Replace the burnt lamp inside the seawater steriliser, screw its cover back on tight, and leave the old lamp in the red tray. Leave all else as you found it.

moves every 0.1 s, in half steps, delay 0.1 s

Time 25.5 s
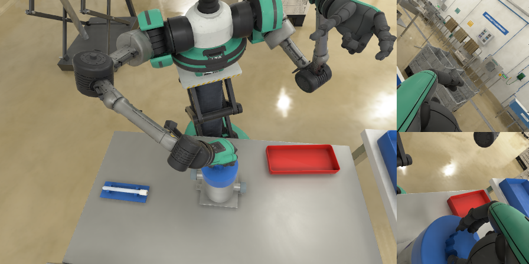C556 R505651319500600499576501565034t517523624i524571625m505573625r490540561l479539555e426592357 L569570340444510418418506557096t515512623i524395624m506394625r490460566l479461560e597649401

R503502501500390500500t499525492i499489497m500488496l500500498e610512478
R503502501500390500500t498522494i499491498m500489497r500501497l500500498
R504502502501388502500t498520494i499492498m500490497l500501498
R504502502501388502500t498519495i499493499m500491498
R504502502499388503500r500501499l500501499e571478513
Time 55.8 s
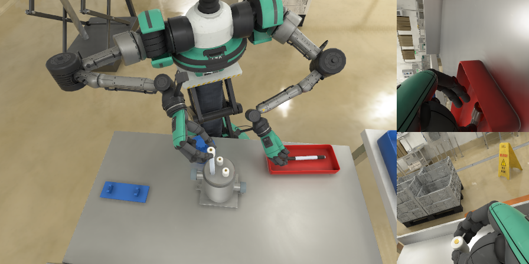C556 R499632316578552465458502409015t514532624i524562625m506562625r490543556l478542551e391608380 L573706350571571499502500600032t515477625i524430625m506430625r490460566l478461559e610643411

R500580500508500516500 L511414495491510508500e539458529
R503578501510500522500 L521408488484516515500e550452553
R503576501510500522500e524498472 L532408486479524523500e561444584
R503570501509500521500 L538410485476530528500e562440612
R502552499507500517500 L539412483475532531500
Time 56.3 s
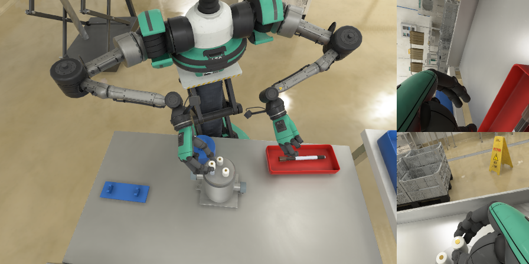C556 R499654316568566470458502409014t514532624i524561625m506562625r490543556l478542551e394609375 L577683346558578479516514598032t515477625i524430625m506430625r490460566l478461559e622630422

R500536500505500511500 L538412482476534533500
R498526501 L538414482476534533500
R498520501 L538420482478530532500
R500512500 L532434483482524527500
R500504500 L523452487487518520500
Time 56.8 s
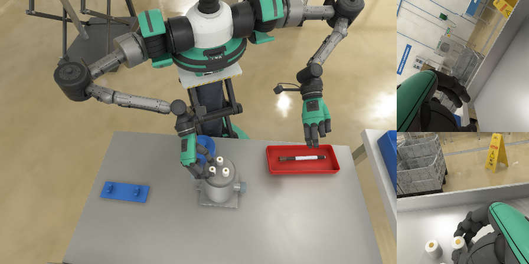C556 R499663316564571472458502409014t514532624i524561625m506562625r490543556l478542551e398611371 L586661340525583450534541585032t515477625i524430625m506430625r490460566l478461559e630618453

L514476493493510512500
L505492497
hold
L500500500
hold
R500502500
R500504500
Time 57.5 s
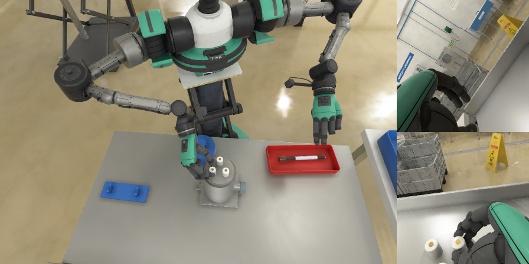C556 R499663316564571472458502409014t514532624i524561625m506562625r490543556l478542551e398611371 L588656339515582445536547580032t515477625i524430625m506430625r490460566l478461559e629617459

R498506501
R500500500
hold
hold
hold
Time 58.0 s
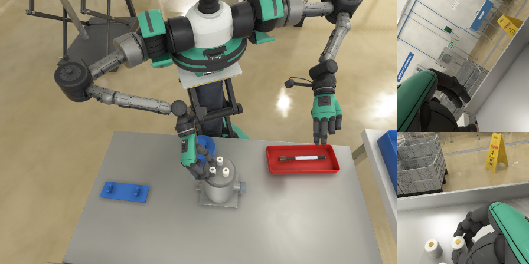C556 R499663316564571472458502409014t514532624i524561625m506562625r490543556l478542551e398611371 L588656339516582445536547581032t515477625i524430625m506430625r490460566l478461559e629617459

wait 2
Rt502517495i498491497m500493497
Rt500503499i500498499m500499499
Rt500499500i500501500m500501500
Rt500499500i500502500m500502500
Rt500499500i500502500m500502500
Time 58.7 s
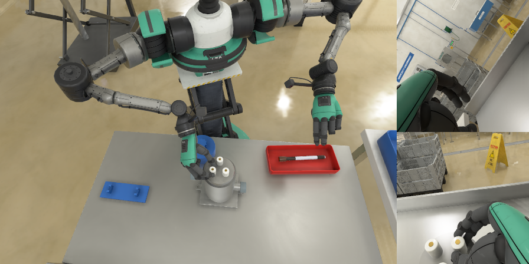C556 R499663316564572472458502409018t514530624i524562625m506563625r490543556l478542551e398611371 L588656339516582445536547580032t515477625i524430625m506430625r490460566l478461559e629617459

Rt500498500i500502500m500502500
R500498500t500494500i500505500m500505500r500499502l500499502
Rm500504500r500499504l500499503
Rt501497500r501497505l501498506
Rr500499506l501499504
R500490500r500500504l500500503
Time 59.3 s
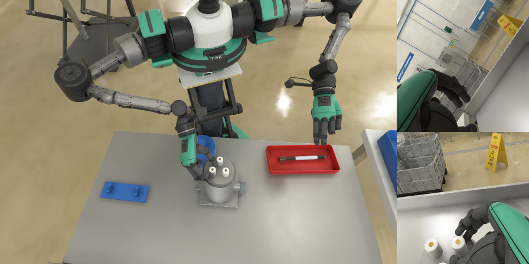C556 R499663316564572472458502409029t514524624i524568625m506569625r490541560l478540554e398611371 L588656339516582445536547580032t515477625i524430625m506430625r490460566l478461559e629617459

R500464500r500501503l500500502
R499442503500504500500t500495500i500505500m500505500r500500502
R498432508502512503500t500489500i500511500m500511500r500500502
R499440517504526507500t500488500i500512500m500512500l500500501
R498468530507548510500r500500501e563460451
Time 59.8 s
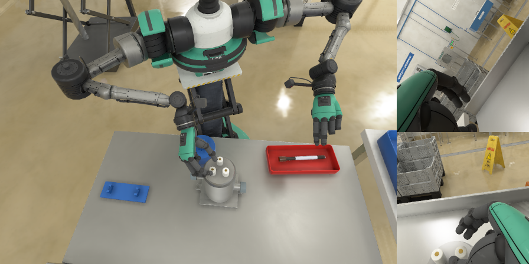C556 R498652317562572470454502411038t515521624i524573625m506573625r490541565l478540558e398608371 L588656339516582445536547580032t515477625i524430625m506430625r490460566l478461559e629617459

R498492540508566512500
R499502542511574512500
R500506543514574510500l501499501e623464443
R499506542514572510500e620448464 Le502496499
R496504541516574509500e608444481
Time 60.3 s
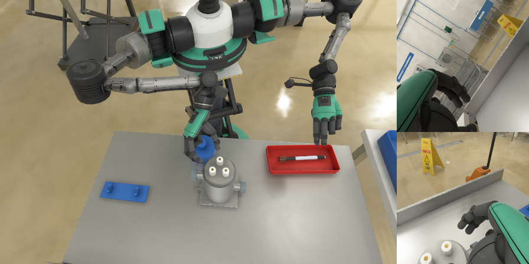C556 R497649326532580450413503450054t515512624i524581625m506582625r490541566l478540559e421598357 L588656339516582445536547581032t515477625i524430625m506430625r490460566l478461559e629616458

R496508541517574508500e595454492
R497508535517574503500e579462500
R498510533516574502500e565468505
R495516532517574501500e554468510
R495518529517574496500e542468513
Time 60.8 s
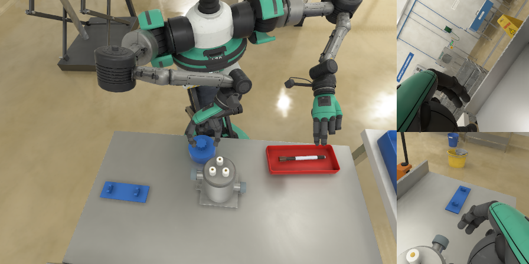C556 R494651336494588453401501515054t515512624i524581625m506582625r490541566l479539560e445587355 L588656339516582445536547581032t515477625i524430625m506430625r490460566l478461559e629616458

R497520528514574493500e519490504
R496522527513574491500e500516493
R492528524513574491500e482528488
R491530523512574489500e466530489
R491530523510574486500e454526492
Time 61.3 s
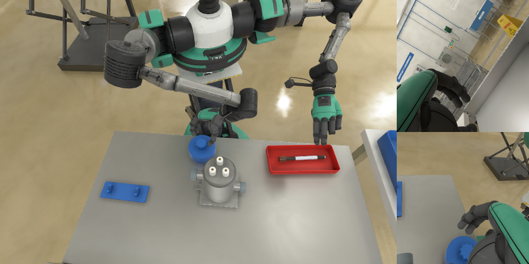C556 R493657345475594476433501574054t515512624i524581625m506582625r490541566l479539560e449586355 L588656339516582445536547581032t515477625i524430625m506430625r490460566l478461559e629616458

R491530523507574486500
R492530524504574485500
R491532525503574483500
R489530527501574483500
R489530527499574484500
